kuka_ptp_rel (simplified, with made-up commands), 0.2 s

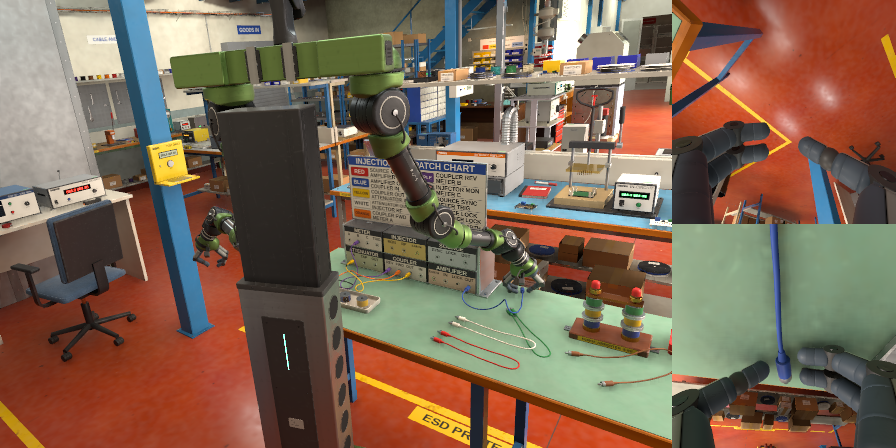R joints 40 21 49 -36 -37 -101, 509 -596 2, 27 0 -96, -1 100 0, 27, tips 0 -22 129, 12 21 129, -12 22 130. L joints 52 -10 106 -31 -66 -106, 302 560 112, 25 11 -96, -42 91 0, 27, tips 0 22 130, 12 -22 131, -12 -21 131. Torso joints 816. Base. Camera -1106 -548 838, 88 35 -33, 34 -94 -9

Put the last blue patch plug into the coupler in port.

R: PTP_REL {A1 -0.03, A2 0.19, A3 -0.42, A4 -0.20, A5 0.16, A6 0.26}
R: GRIP(17.3)
R: SET_thumb({thumb_x 0.0, thumb_y 2.4, thumb_z 0.0})
R: SET_index({index_x 0.0, index_y -2.1, index_z -0.5})
R: SET_middle({middle_x 0.0, middle_y -2.4, middle_z 0.0})
L: GRIP(26.6)
